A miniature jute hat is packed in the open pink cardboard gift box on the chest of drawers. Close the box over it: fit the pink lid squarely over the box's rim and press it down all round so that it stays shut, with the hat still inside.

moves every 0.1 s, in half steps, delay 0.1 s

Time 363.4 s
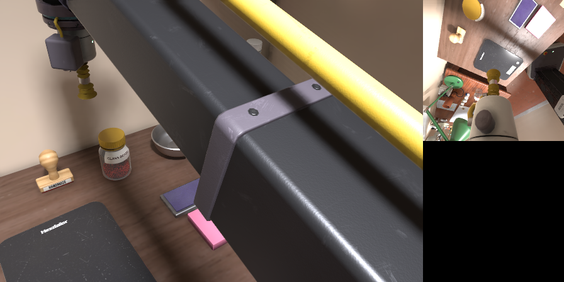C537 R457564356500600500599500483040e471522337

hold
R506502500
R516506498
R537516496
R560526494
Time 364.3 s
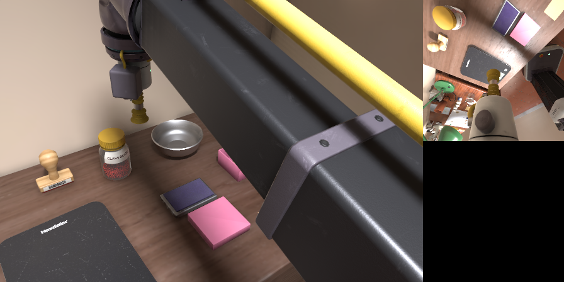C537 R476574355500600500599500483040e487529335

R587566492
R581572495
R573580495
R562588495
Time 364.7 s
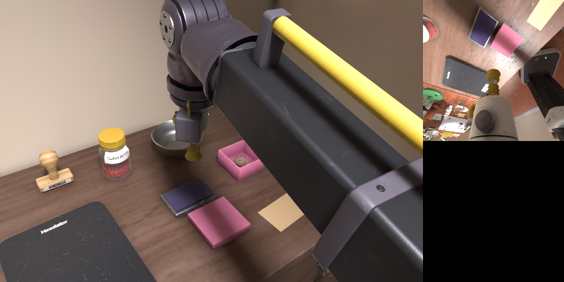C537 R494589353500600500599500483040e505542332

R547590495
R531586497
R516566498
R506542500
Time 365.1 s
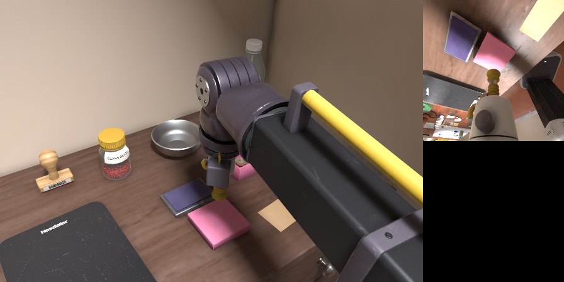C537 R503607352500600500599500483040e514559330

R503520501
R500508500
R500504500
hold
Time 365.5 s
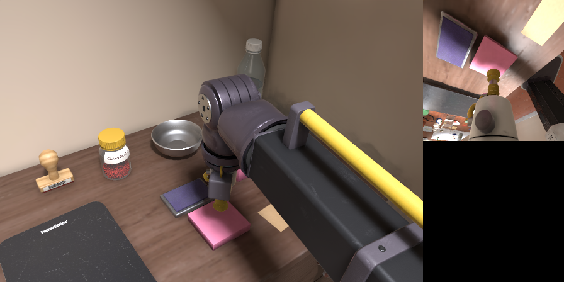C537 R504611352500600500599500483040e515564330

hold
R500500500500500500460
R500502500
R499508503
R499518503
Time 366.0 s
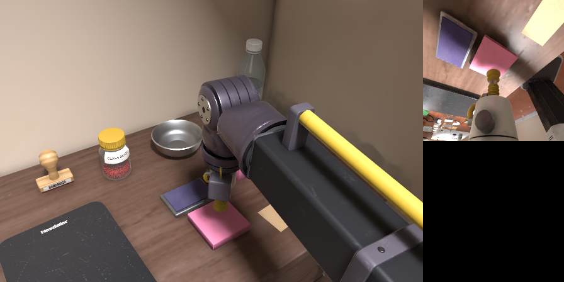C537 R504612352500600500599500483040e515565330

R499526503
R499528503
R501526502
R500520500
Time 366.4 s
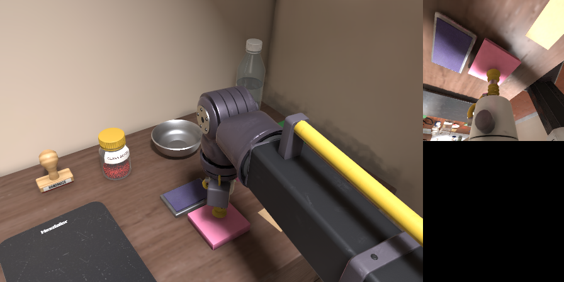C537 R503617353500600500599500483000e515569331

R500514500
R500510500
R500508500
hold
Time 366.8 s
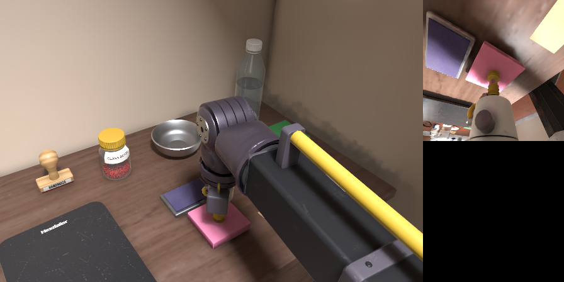C537 R503620353500600500599500483000e515572331

hold
R500494500
R501480502
R504458511
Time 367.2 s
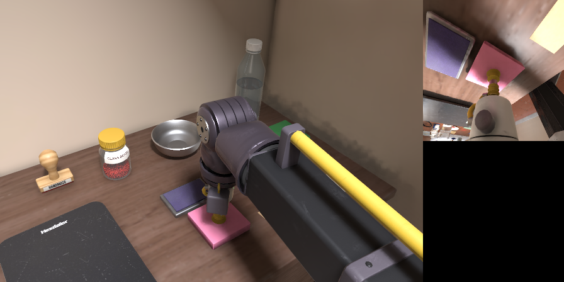C537 R503619353500600500599500483000e515572331

R507444523
R513438546
R519440566
R523450583
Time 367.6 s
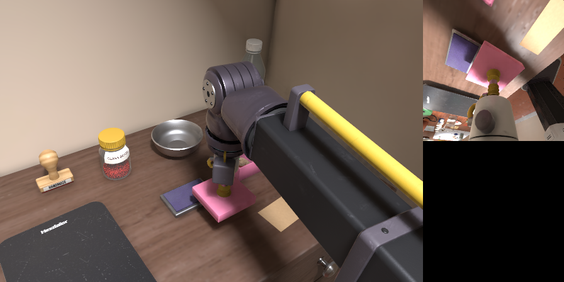C537 R506608360500600500599500483000e516562336

R527466593
R528482596
R528494594
R525508582
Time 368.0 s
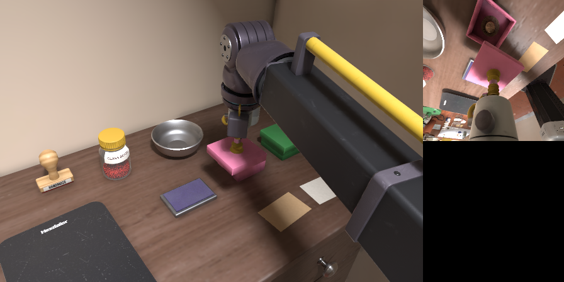C537 R512601379500600500599500483000e520555354

R521518565
R511518541
R505516519
R503512507
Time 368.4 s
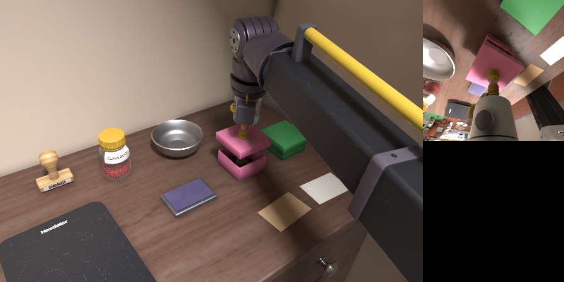C537 R515604391500600500599500483000e524557368

hold
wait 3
R500502500
R500506500
R500510500
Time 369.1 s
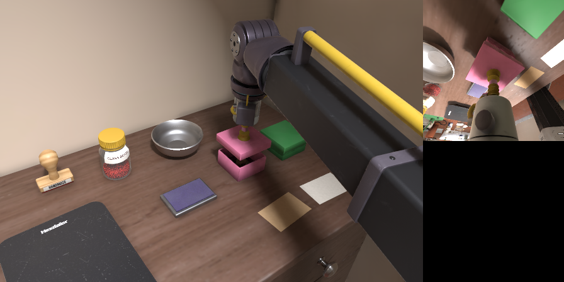C537 R515606392500600500599500483000e524559369

R502512499
R502512499
R500510500
R500510500
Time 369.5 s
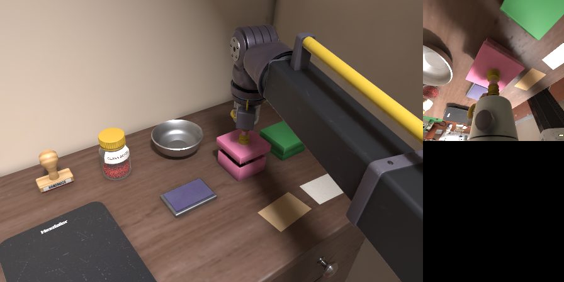C537 R516608392500600500599500483000e524561369

R500510500
R500510500
R500510500
R500512500
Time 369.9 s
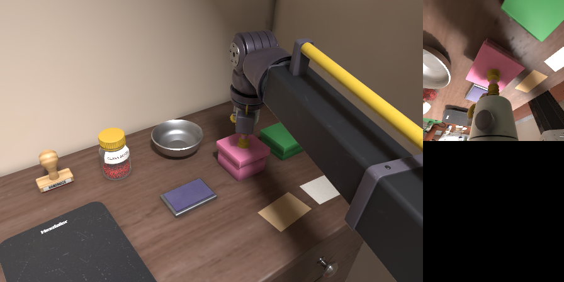C537 R516610392500600500599500483000e524563369

R500512500
R500512500
R500510500
R500510500
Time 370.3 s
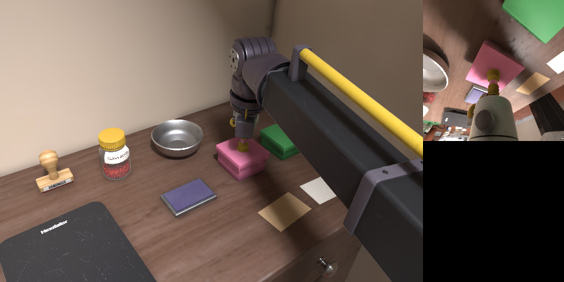C537 R516613392500600500599500483000e524565369

R500512500
R500512500
R500512500
R500512500
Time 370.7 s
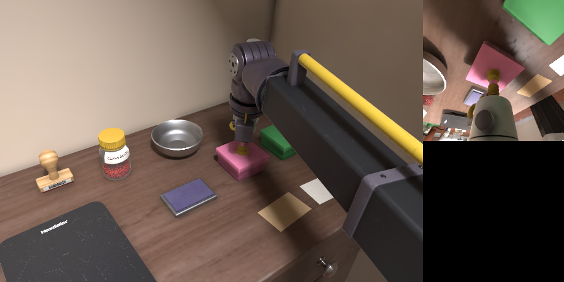C537 R516615392500600500599500483000e524567369

hold
R500512500
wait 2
R500508500500500500530
R500506500
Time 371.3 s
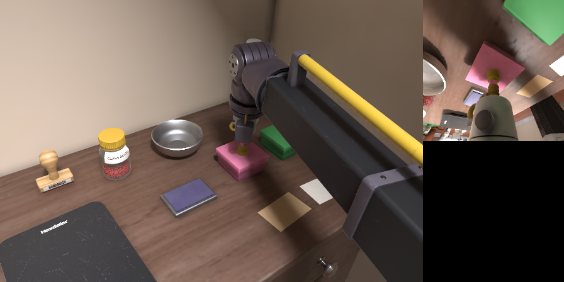C537 R516615392500600500599500483000e524567369

R500502500
R500496500
R500486500
R500478500
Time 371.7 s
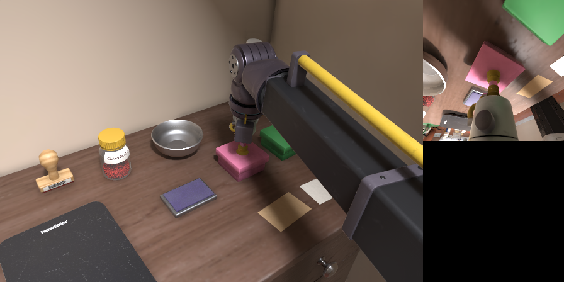C537 R515615392500600500599500483040e524567368

R500462500
R500444500
R500426500
R502416499
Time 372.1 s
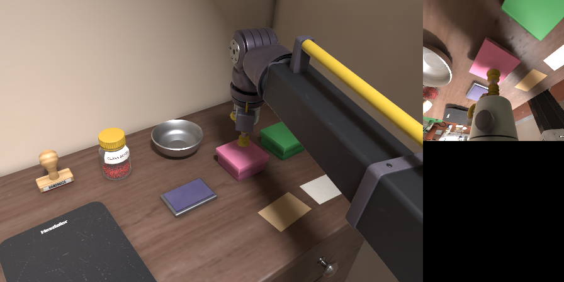C537 R515607392500600500599500483040e524560368

R500422500
R500434500
R500452500
R502472499
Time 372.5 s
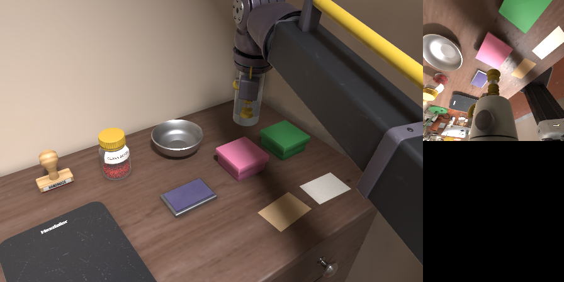C537 R515591392500600500599500483040e524546368

R500488500
hold
hold
hold
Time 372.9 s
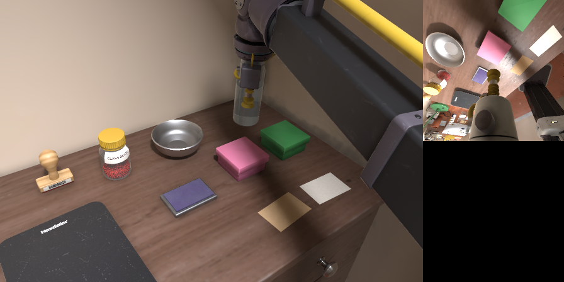C537 R515587392500600500599500483040e524542368

hold
hold
hold
hold
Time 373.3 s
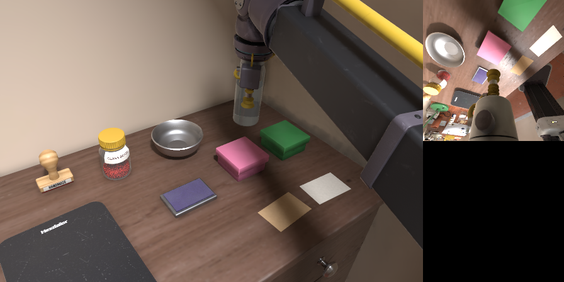C537 R515587392500600500599500483040e524542368

hold
hold
hold
hold
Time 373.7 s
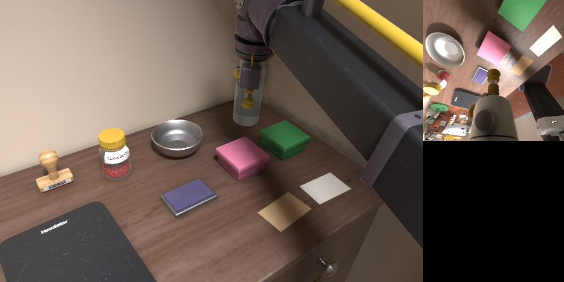C537 R515587392500600500599500483040e524542368

done
